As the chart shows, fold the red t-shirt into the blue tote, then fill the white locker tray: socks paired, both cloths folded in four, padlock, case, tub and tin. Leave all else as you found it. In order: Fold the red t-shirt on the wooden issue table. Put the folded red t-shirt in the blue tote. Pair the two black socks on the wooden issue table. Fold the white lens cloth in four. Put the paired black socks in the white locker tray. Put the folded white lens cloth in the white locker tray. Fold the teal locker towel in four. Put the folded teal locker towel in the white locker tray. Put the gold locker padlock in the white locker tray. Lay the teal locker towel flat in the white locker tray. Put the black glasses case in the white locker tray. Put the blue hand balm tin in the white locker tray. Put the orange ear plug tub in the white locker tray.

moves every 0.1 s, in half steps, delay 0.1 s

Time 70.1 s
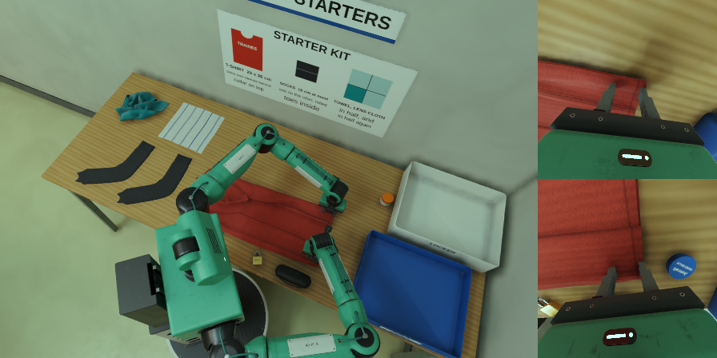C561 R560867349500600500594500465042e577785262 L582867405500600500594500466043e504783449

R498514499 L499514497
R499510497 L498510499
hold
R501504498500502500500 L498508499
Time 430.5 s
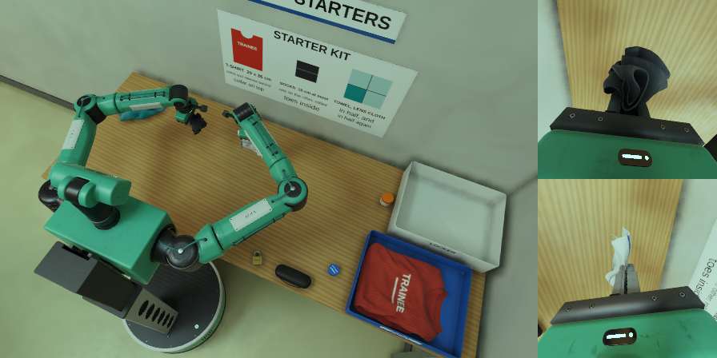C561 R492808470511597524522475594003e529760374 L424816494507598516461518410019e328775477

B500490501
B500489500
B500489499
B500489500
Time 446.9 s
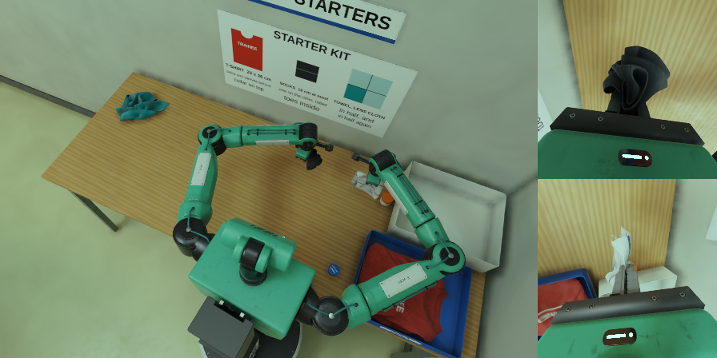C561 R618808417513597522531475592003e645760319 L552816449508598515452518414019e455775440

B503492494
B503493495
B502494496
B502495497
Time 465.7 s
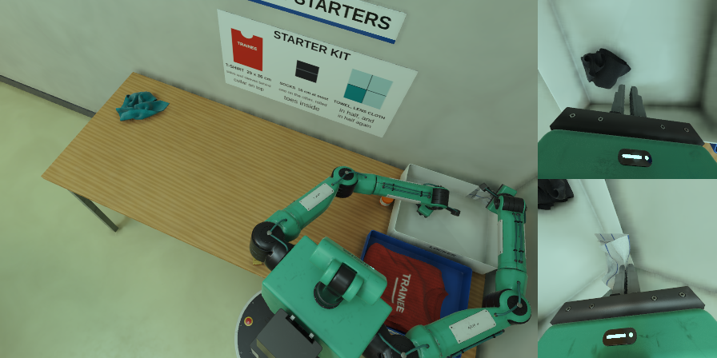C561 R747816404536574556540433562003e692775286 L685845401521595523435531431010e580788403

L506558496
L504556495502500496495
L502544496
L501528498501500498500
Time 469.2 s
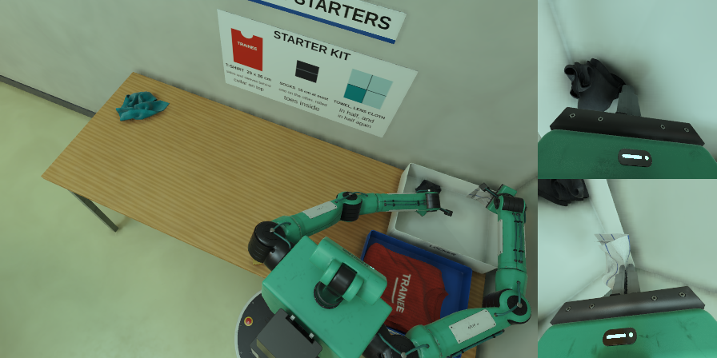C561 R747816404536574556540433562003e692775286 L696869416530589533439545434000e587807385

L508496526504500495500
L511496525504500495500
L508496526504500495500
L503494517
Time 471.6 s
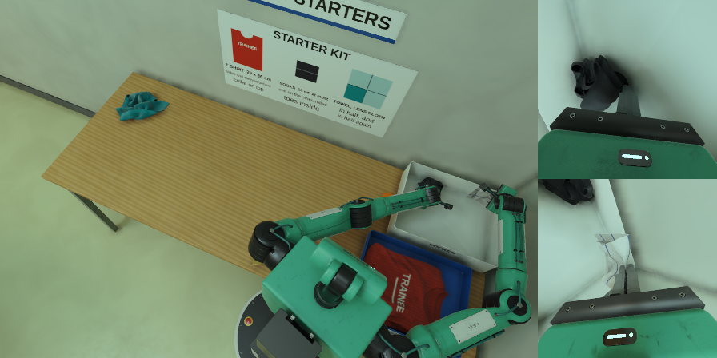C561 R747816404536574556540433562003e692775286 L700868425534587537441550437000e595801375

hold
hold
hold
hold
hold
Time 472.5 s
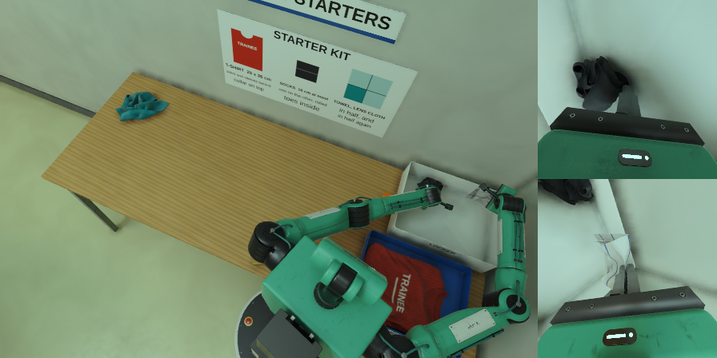C561 R748817405536574557540433562003e692775287 L700867424534587536440550437000e593804377

R509528524507502494500 L476468476496500505500
R508528526507502494500 L476464476494500504500
R509528524507500494500 L473462477494500504500
R506524520506500496500 L473458478493500506510e488500521
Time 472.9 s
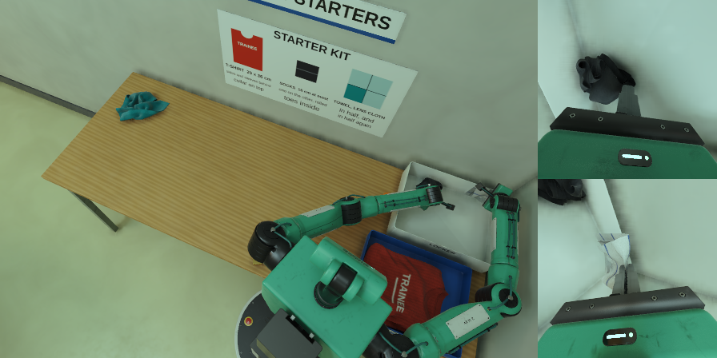C561 R750823410539570559539429559003e690780293 L696861420531589534439546435000e587810382

R504520515504500497500 L467454480492500507509
R501518512504500497500 L464446483492500507506
R500516509 L460444481492500507500
R499516506504500497500 L459444483492500507506
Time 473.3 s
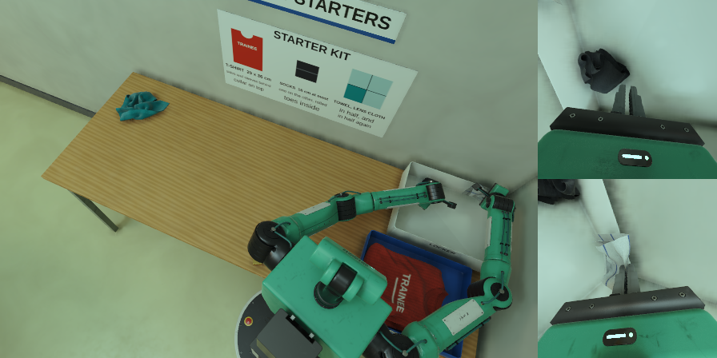C561 R752828414540568562537426557003e687783297 L691852416527592529437540433011e583812388

R498516508 L462442482491500509500
R499516506 L461444484491500509506
R501514507503500499500 L462442482491500509500
R498516508504500497500 L459444483489500508505
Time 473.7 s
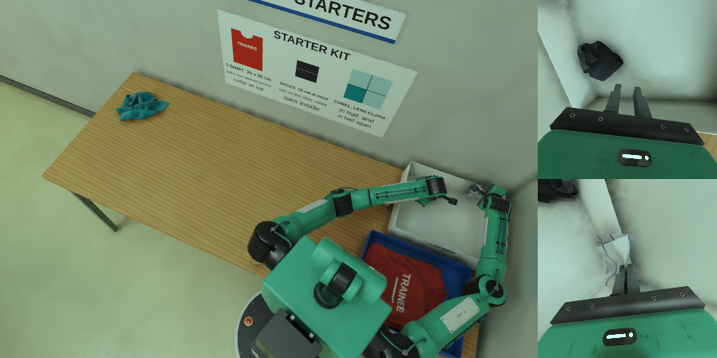C561 R753832416540566563536425556003e685786300 L683840412522595524435532431023e581812392

R498516508 L461444484489500508500
R499516506501502498500 L463448485492500507500
R497510505503502499500 L471458486495500506500
R496506503 L478470490496500505500
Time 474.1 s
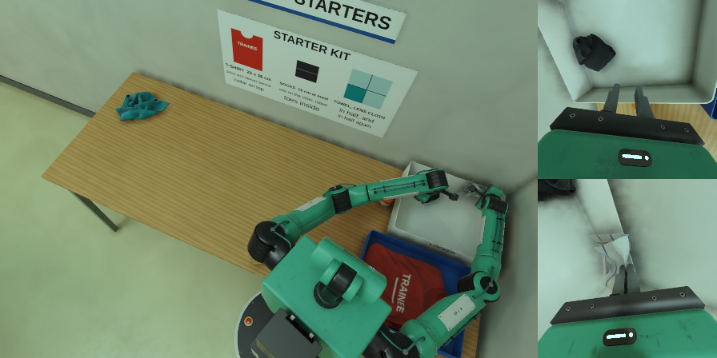C561 R754836418541565564535424555003e683789303 L676829409516597517434524429028e579810394

R496500498501500498500 L486484496
L494494499499500502503
hold
hold
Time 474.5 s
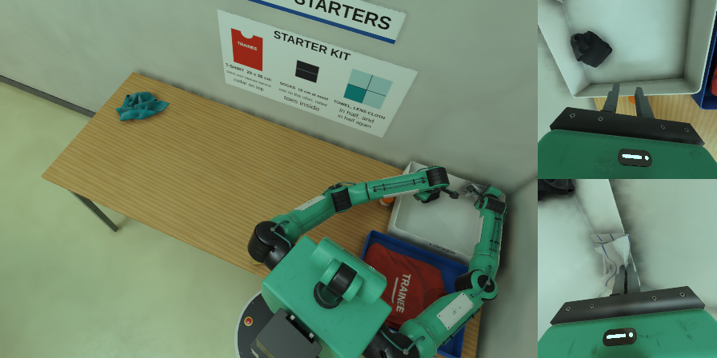C561 R754837419542564564535423554003e682790304 L673826408514598516433521429031e579809395

hold
hold
hold
hold
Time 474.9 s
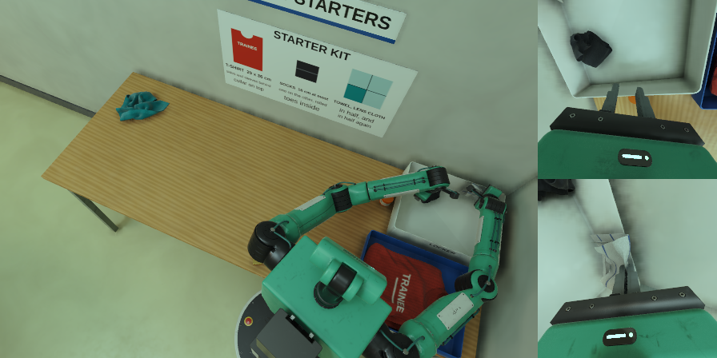C561 R754837419542564564535423554003e682790304 L673826408514598515433521429031e580809395

R494494495
hold
hold
hold
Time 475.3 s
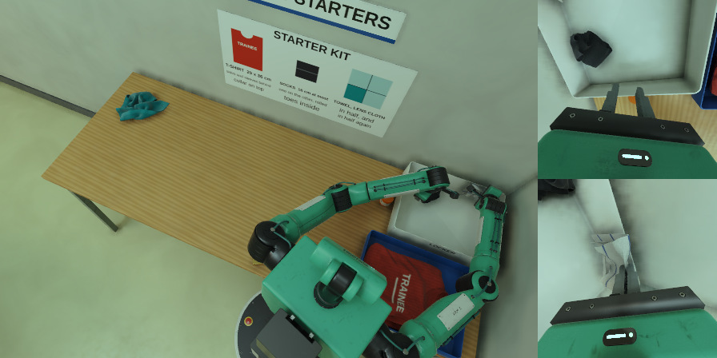C561 R754837418542564564535423554003e683790304 L673826408514598515433521429031e580809395

hold
hold
hold
hold
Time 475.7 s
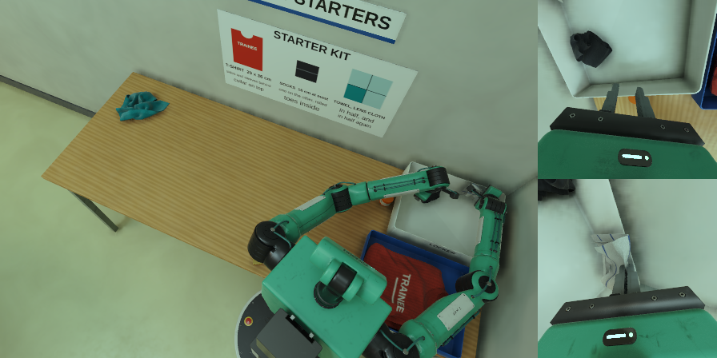C561 R754837418542564564535423554003e683790304 L673826408514598515433521429031e580809395

hold
hold
hold
hold
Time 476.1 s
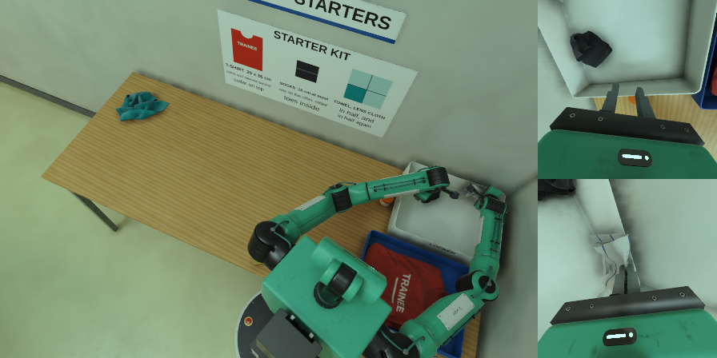C561 R754837418542564564535423554003e683790304 L673826408514598515433521429031e580809395

hold
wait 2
R493502497
R492510494
R491520491
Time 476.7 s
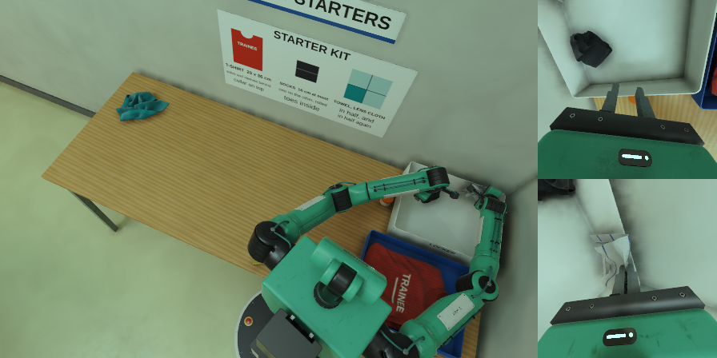C561 R754837418542564564535423554003e683790303 L673826408514598515433521429031e580809395

R490526489e498510499
R487530485
R484526482497500501500
R480526477496500503500
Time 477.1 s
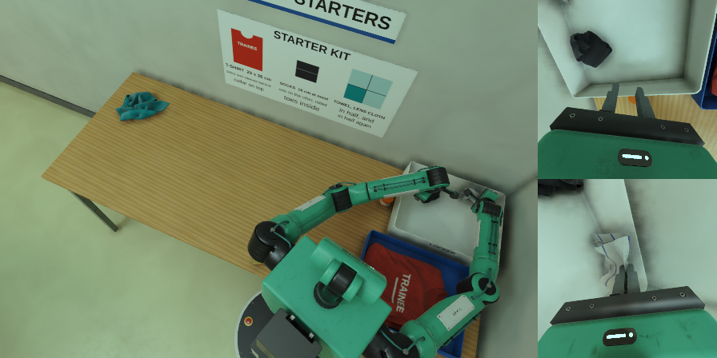C561 R753843416542564564535423554003e684791301 L673826408514598515433521429031e580809395

R479522475496498505500
R480522473494498504500
R482520472494500504500
R480522473494500504500
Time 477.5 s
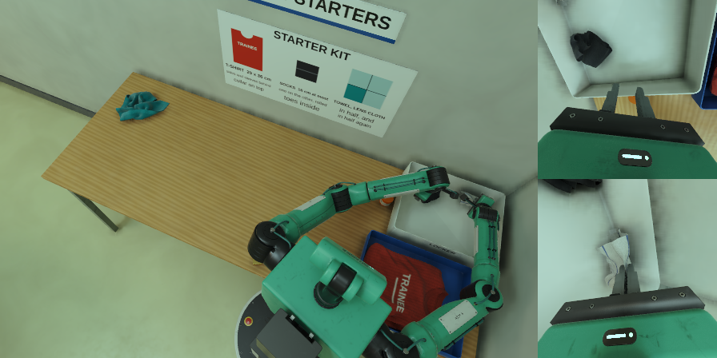C561 R750849411540568562537426557003e686793296 L673826408514598515433521429031e580809395

R480524473493500506500
R480524473491500505500
R481524474491500505500
R481524474491500505500
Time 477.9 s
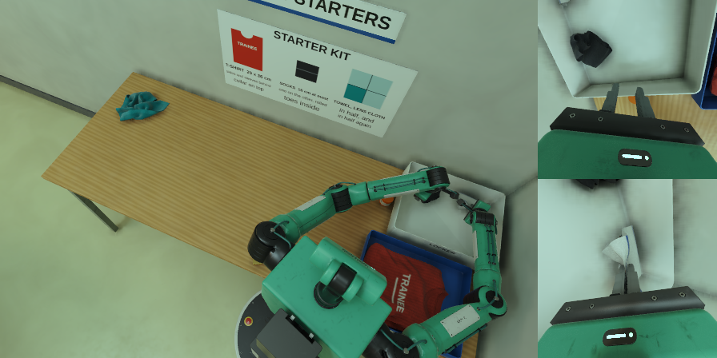C561 R746855406538572558539431560003e688794291 L673826408514598515433521429031e580809395

R481524474491500505500
R481524474491500505500
R481524475490500507500
R481524475490500507500
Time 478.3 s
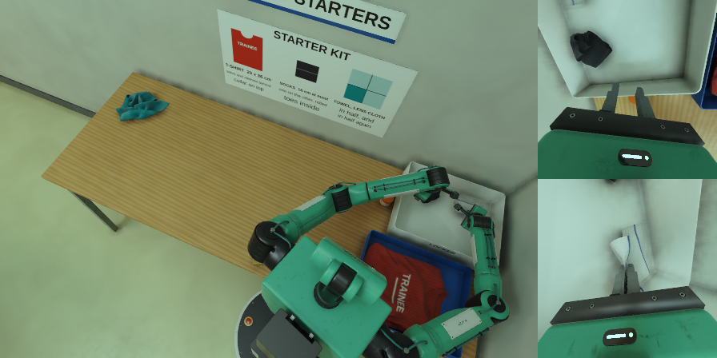C561 R743860401535577554542436565003e689795287 L673826408514598515433521429031e580809395

R482522476493500506500
R485518480494500504500e499504502
R489512486495500502500e497500505
R493504492
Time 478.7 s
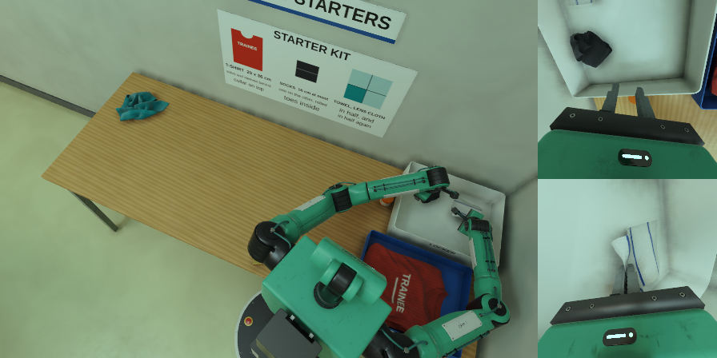C561 R740866396532581549544442568003e690796285 L673826408514598515433521429031e580809395

hold
R496498498
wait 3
R497498501
R497500501
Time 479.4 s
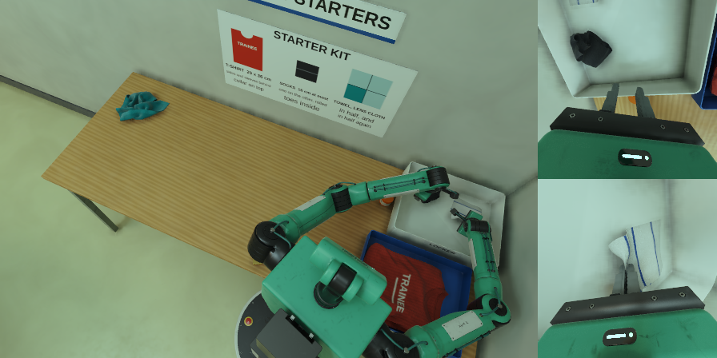C561 R740867395532582548544442569003e690795285 L673826408514598515433521429031e580809395

hold
hold
R495500496496500503500
R494500493494500504500
R491500487490500507500
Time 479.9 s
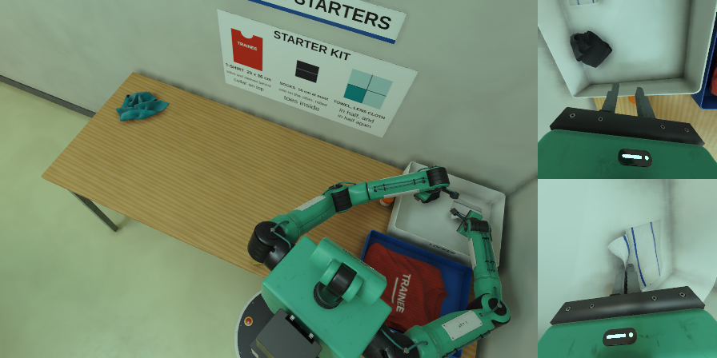C561 R740867395531582548545443569003e690796285 L673826408514598516433521429031e580809395

R488500483489500508500
R488500483490500507500
R490502489491500505500
hold
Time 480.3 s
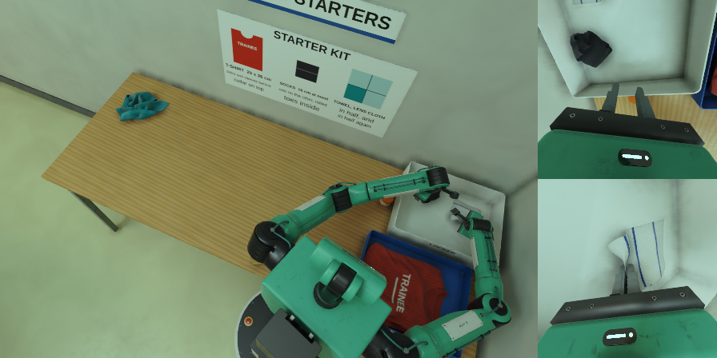C561 R738867392528586543547449572003e690795285 L673826408514598516433521429031e580809395

hold
hold
R496500498497500501510
R498500499497500501508
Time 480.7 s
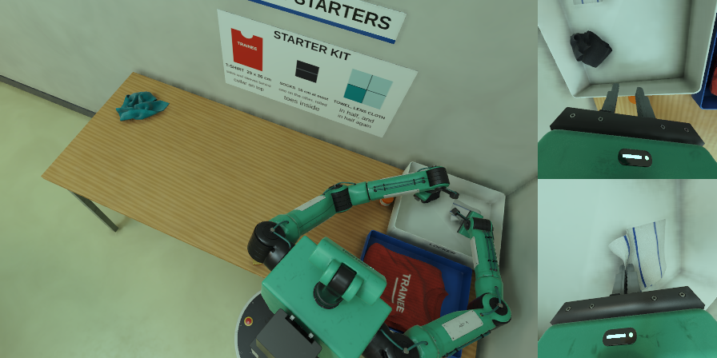C561 R738867392527587541548451573003e690794286 L673826408514598515433521429031e580809395

R501496503
R500492504500500500506
R500490504
R500492504500500500509
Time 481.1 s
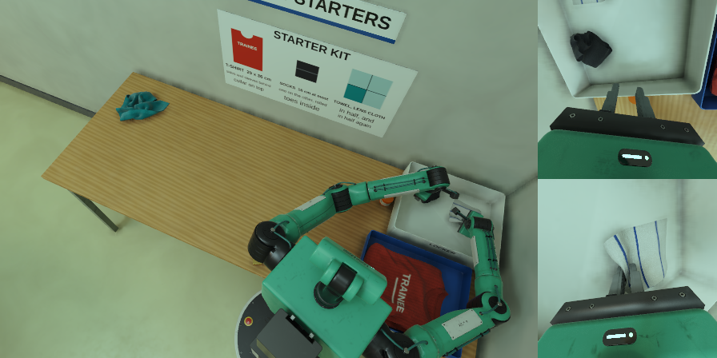C561 R738867392526588540548452573014e690794287 L673826408514598515433521429031e580809395

R499490502
R496488498
R493480492501500498500
R488474488
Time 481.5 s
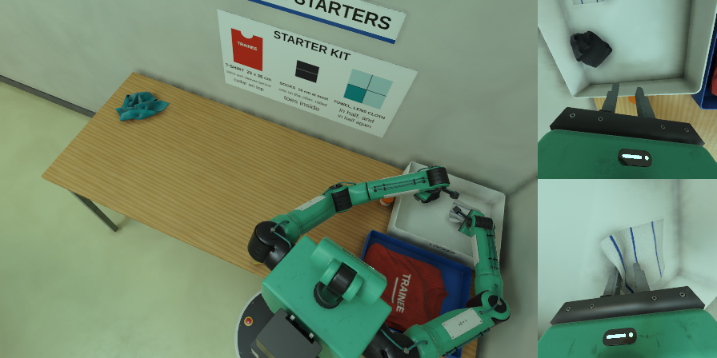C561 R739865393526588540548452573023e690794287 L673826408514598515433521429031e580809395

R486472482
R484470482500500500503
R483464483497500501500
R483456485496500503503e508472493
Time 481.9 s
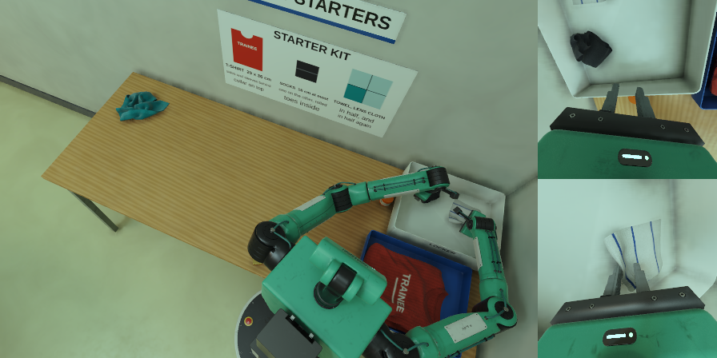C561 R737861390527587541548451573025e692791282 L673826408514598515433521429031e580809395

R481448489493500506500e504468500
R479440493490500507500
R476436495488498508500
R476434495488498508500
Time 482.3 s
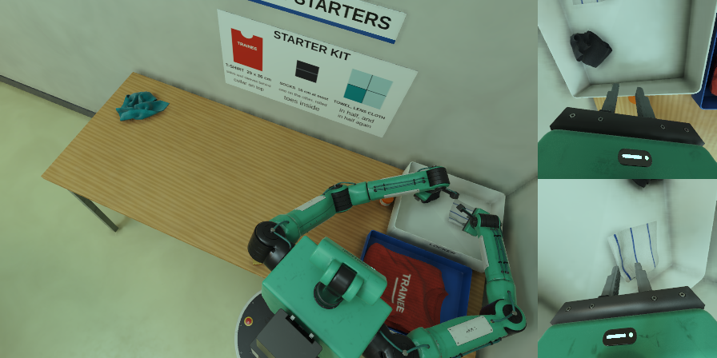C561 R733851388524590537549456575028e694785280 L673826408514598515433521429031e579809395

R477434493488500508500
R477438493488500508503
R480450495490500507500
R486466496494500504500
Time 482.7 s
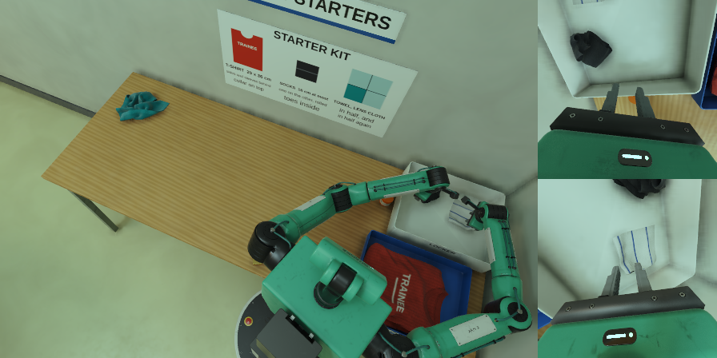C561 R729837386519594529551466579028e694778281 L673826408514598515433521429031e580809395

R493482497
R496492498497500501503
hold
R497498501500500500500
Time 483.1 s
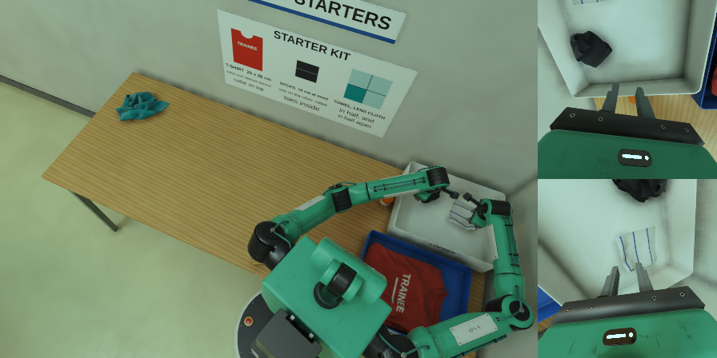C561 R728833386517595526552469580031e694776282 L673826408514598516433521429031e580809395

hold
hold
hold
B499502501
B498506502
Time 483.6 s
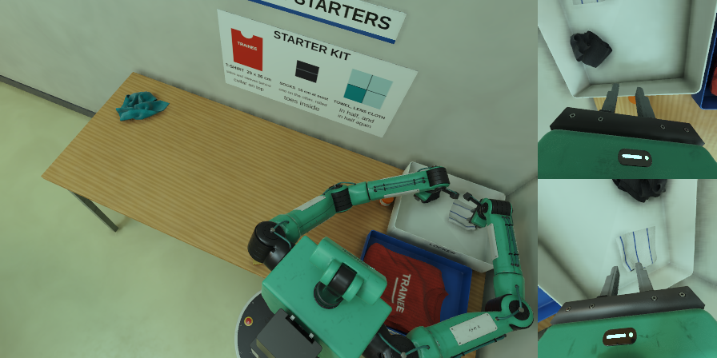C561 R728833386517595526552469580031e693776282 L673826408514598516433521429031e580809395

B495513504
B492520507
B489528510
B487534512
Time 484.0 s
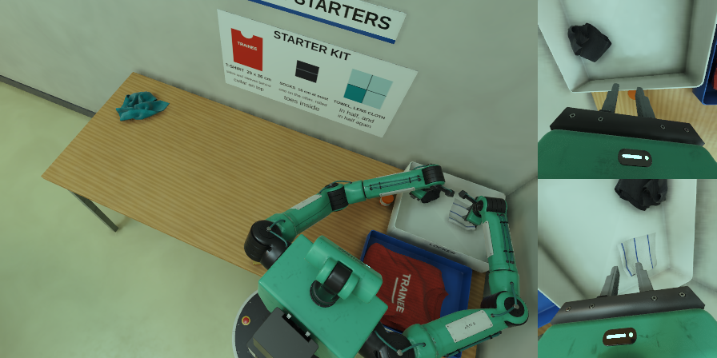C561 R722834390516595526551469580031e689776286 L667826411513598516434520428031e573809397

B484540514
B481546516
B479551517
B478556519
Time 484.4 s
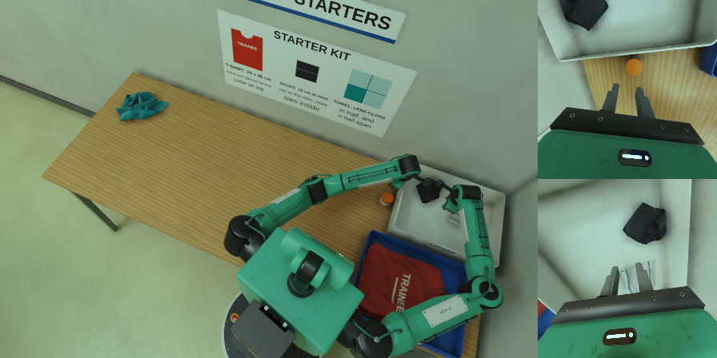C561 R701834403515595527548469583031e672776298 L645826422513598516437520425031e552809405

B476560521
B474563522
B473565523
B472567524
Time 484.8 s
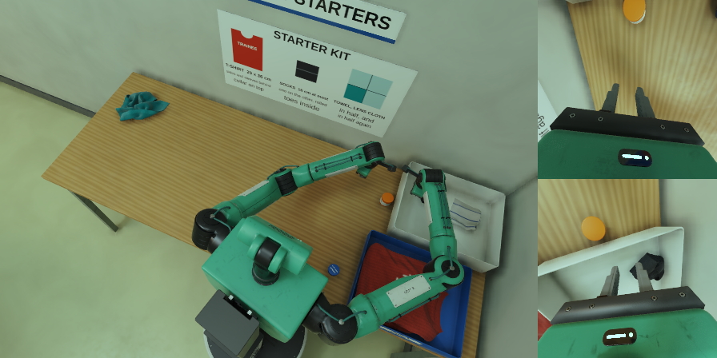C561 R669833422514595527543469585031e646776315 L612826437512598517441521422031e520809414

B472569524
B471570524
B471570524
B472568524
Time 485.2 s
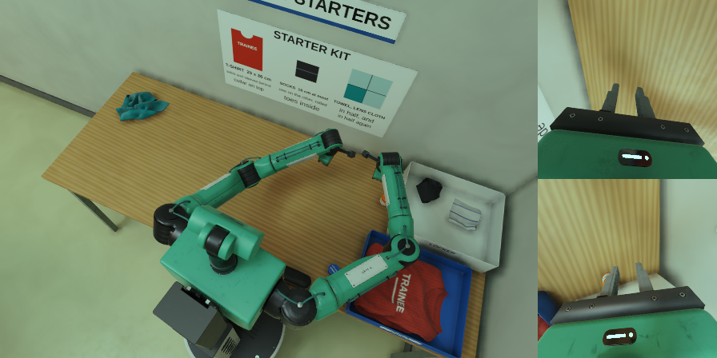C561 R629833440512595528537469588031e614776332 L572826452511598518447521418031e482809423

B473566524
B474564523
B475561521
B477557520
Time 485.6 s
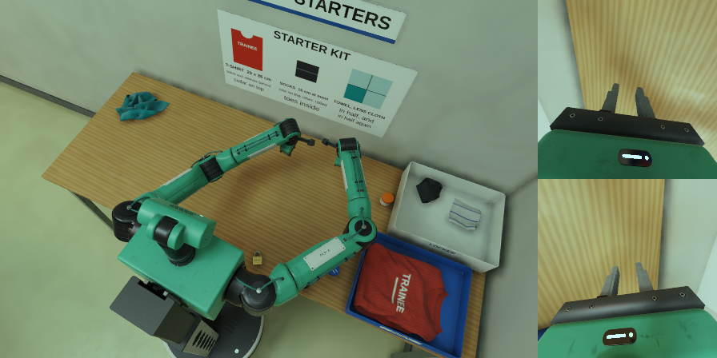C561 R590833456510595529530469590031e582776347 L531826464509598518453521414031e444809429

B479553519
B481548517
B483542514
B485536512
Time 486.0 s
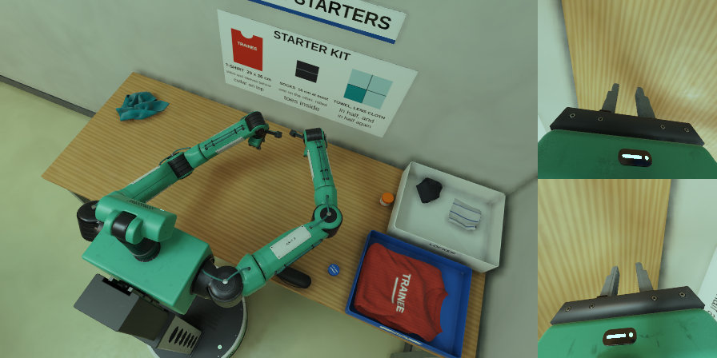C561 R557833467508595529525469592031e556776358 L498826472509598519458521412031e413809431

B488530511
B491524508
B494517506
B496509503
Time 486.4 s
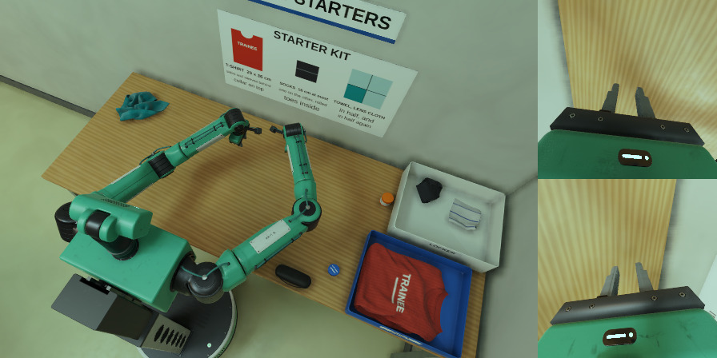C561 R538833473507595530522469592031e540776363 L479826475508598519460521411031e395809432

B499504502
B501506501
B504514502
B506523503
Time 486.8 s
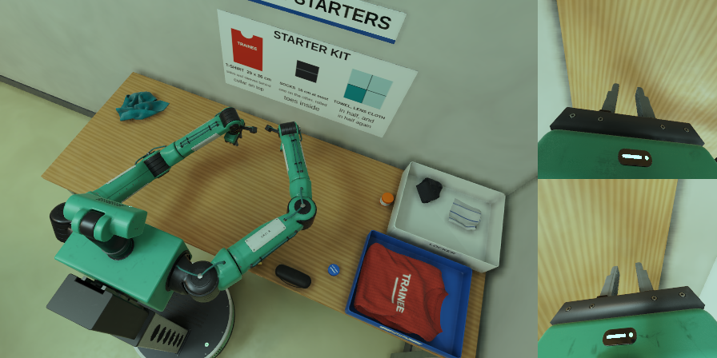C561 R534833474507595530522469593031e536776365 L476826476508598519461521410031e391809433

B507531504
B509538505
B510545507
B512551508
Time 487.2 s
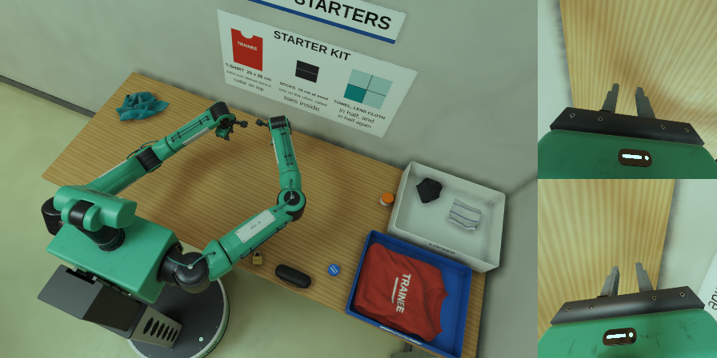C561 R522833483507595530521469593031e526776374 L463826485507598519462521410031e379809440

B513556509
B515561509
B515565510
B516569510
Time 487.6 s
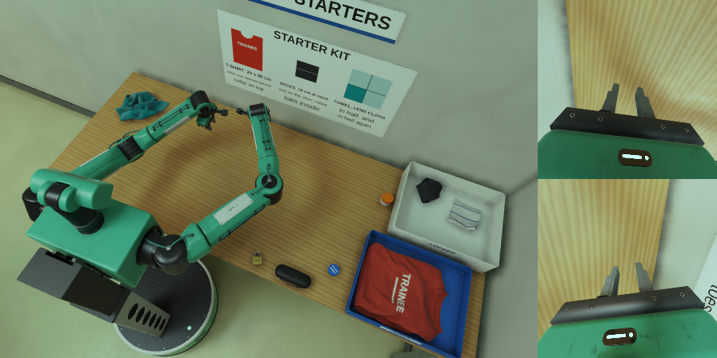C561 R499833500506595530519469593031e505776391 L440826500507598519464521409031e358809454

B516571511
B516572511
B516572511
B517572511
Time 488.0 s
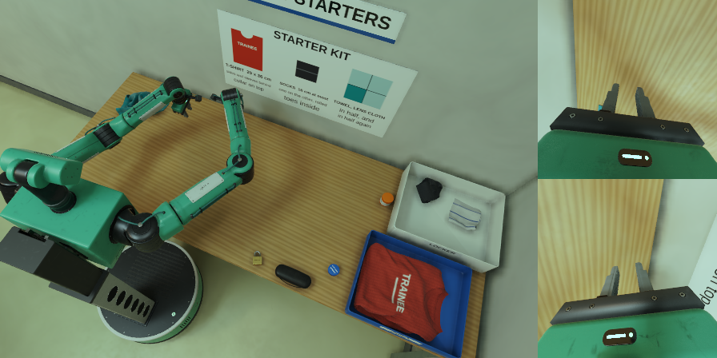C561 R468833521505595530516469594031e478776412 L410826519506598520467521408031e329809470

B516570511
B516568511
B515563510
B514559509
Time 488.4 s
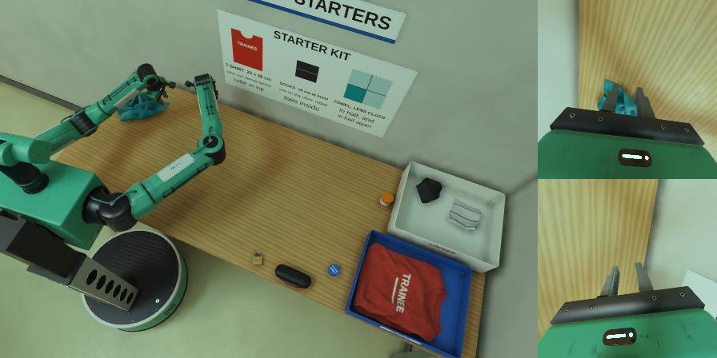C561 R437833541504595530513469594031e451776432 L378826537506598520470521407031e299809485

B512554508
B511549507
B510542507
B508535506
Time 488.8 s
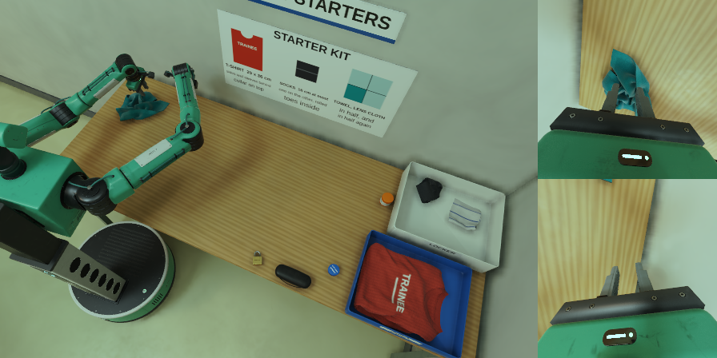C561 R412833555503595530510469595031e429776447 L354826550505598520472521406031e276809497

B506527504
B505520503
B503511502
hold
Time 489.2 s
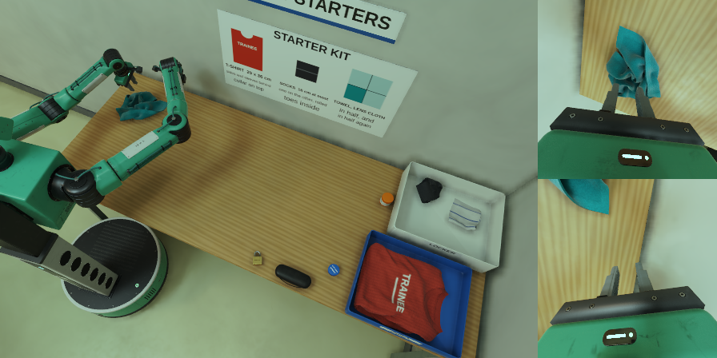C561 R399833563503595530509469595031e417776455 L340826557505598520474521406031e263809503

hold
hold
hold
hold
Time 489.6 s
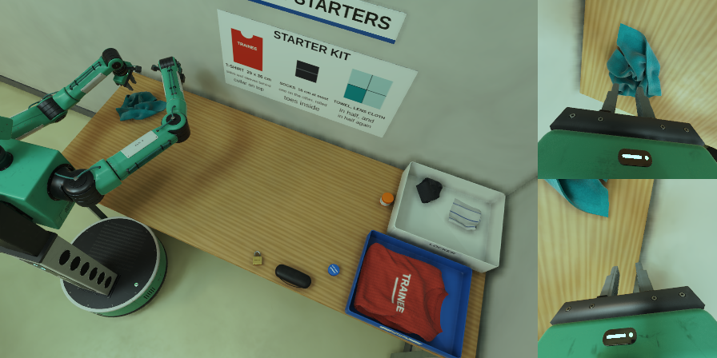C561 R398833564503595531509469595031e416776456 L340826557505598520474521406031e263809503

R492500498499494497500 L490502498498498499500
R488502497497488496503 L487504494498496499503
R482504496494482495500 L483510490496494500500
R478506496493476492500 L477514487496492500500
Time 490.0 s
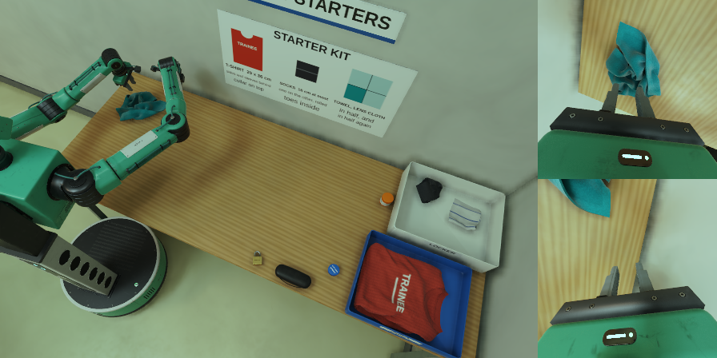C561 R397834564503595530505470595034e415776456 L339826557505598519475520405034e262810503

R474508494493470492500 L471516486494490499500
R472510494493468492504 L469516486494488499504
R474508494491468491500 L472516485494488499500
R474508494491470491503 L474518486494490499500
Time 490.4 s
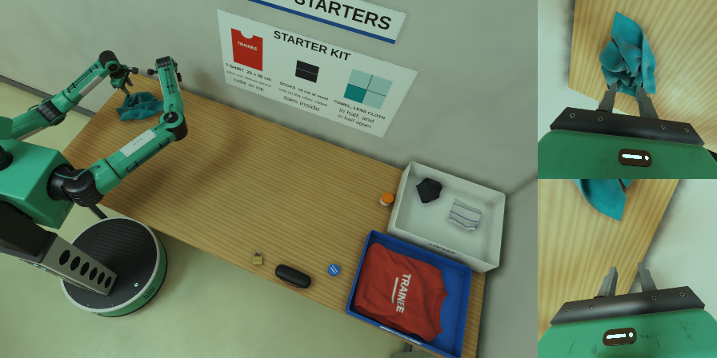C561 R393836563502597525484476596038e413777459 L334830555504599516482516403038e259814502

R473508496491470491500 L473518487494490499500
R473510496493470492500 L471516486494490499505
R474508494493470492500 L472518485494490499500
R477508493491470491504e475498521 L474516486494490499500e478512501
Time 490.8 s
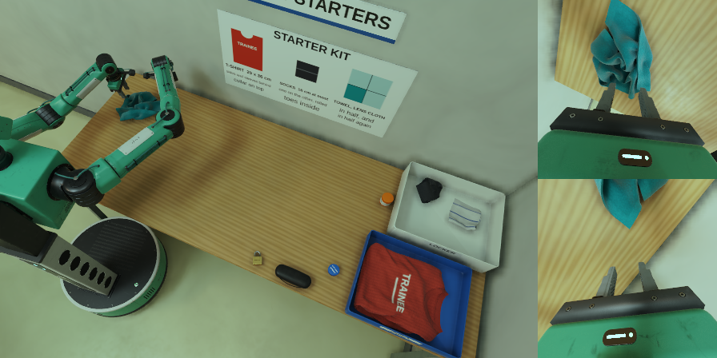C561 R388838563503598519462484591041e409777462 L329834552503599511489512401043e255819501

R473510496491468491500 L474518486494490499500e470504508
R472512498493468492500 L473520487494490499503e466500511
R471520500494470495500 L475526486493490501500e467500509
R471524502492470498503 L483528485495492502500e470500508
